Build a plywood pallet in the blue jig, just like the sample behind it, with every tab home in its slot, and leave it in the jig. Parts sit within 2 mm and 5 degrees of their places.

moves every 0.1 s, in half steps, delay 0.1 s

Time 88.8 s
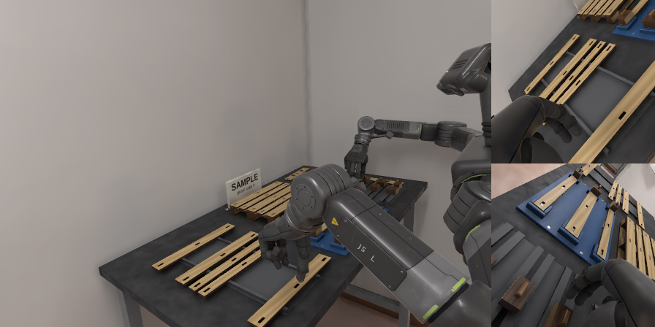C515 R607612563500600500434500425043t515518624i523576626m506576626r490540566l478539560e689571551 L513593389500600500552500415041t515481625i524425626m506425626r490460566l479461560e567578313

R501526498
R500524500502502499500e502500499
R500520500
R500512500500500500500
R502506499
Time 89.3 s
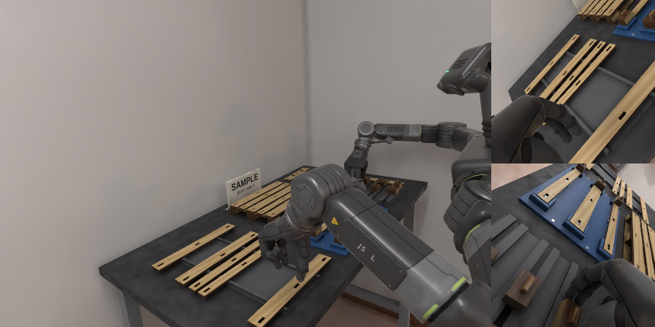C515 R607618563500600500434500425043t515518624i523576626m506576626r490540566l478539560e689572551 L513593389500600500552500415041t515481625i524425626m506425626r490460566l479461560e567578313

hold
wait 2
Rt500503500i501497500m500497500
Rt500505500i501495500m500495500
Rt500505500i500495500m500495500
Rt500505500i500494500m500495500
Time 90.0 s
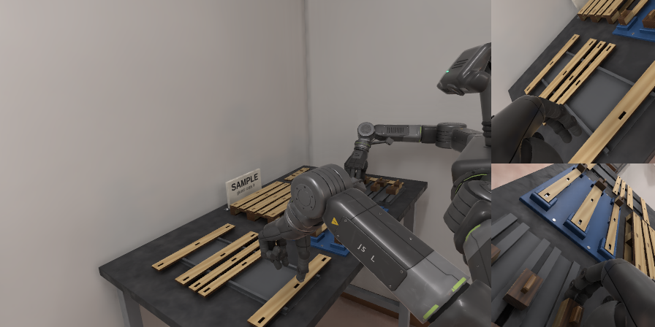C515 R607618563500600500434500425035t515521624i524572626m506572625r490540566l478539560e689572551 L513593389500600500552500415041t515481625i524425626m506425626r490460566l479461560e567578313

Rt500504500i500494500m500495500
Rt500500499i500499500m500499500
Rt501508498i499497499m500497499r500500499l501500499
Rt501517496i499494498m500494497r500500497l501500497
Rt502522495i499490498m500491497
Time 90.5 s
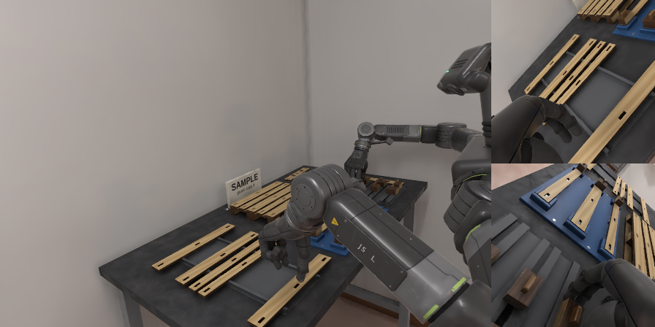C515 R607618563500600500434500425032t515523624i524570625m506570625r490540565l479539559e689572551 L513593389500600500552500415041t515481625i524425626m506425626r490460566l479461560e567578313

Rt501520495i499490498r500500497
Ri499489497m499490497r500500497l501500497
hold
Rt502519495r500500497
Rt502520495r500500497l500500498
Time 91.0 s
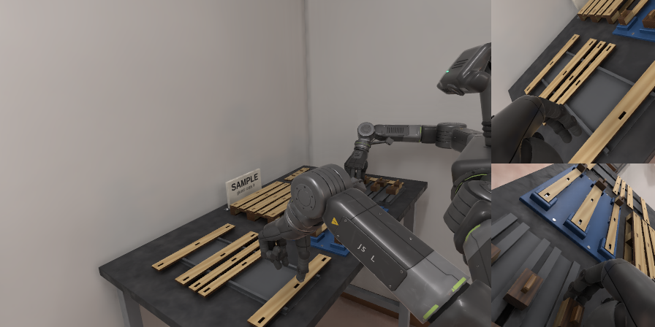C515 R607618563500600500434500425031t515524624i524569625m506570625r491540561l480539555e689572551 L513593389500600500552500415041t515481625i524425626m506425626r490460566l479461560e567578313

R500490500
R500476500
R494458493r499501498l500501498
R483448482
R461452463
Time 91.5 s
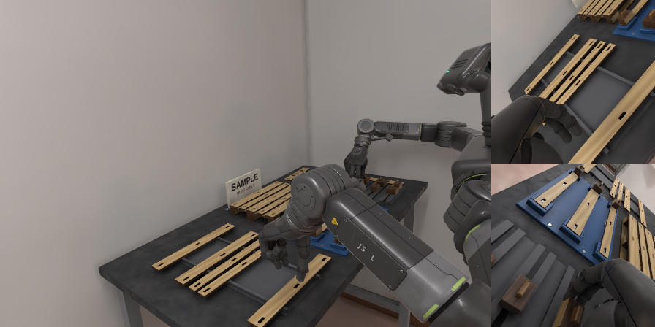C515 R606612561500600500434500425031t515524624i524569625m506570625r490540558l479540552e688570551 L513593389500600500552500415041t515481625i524425626m506425626r490460566l479461560e567578313

R437472445
R421488430r500502499l500501499e447490504
R415496424e438490502
R417498425e436492501
R417498425e431498498
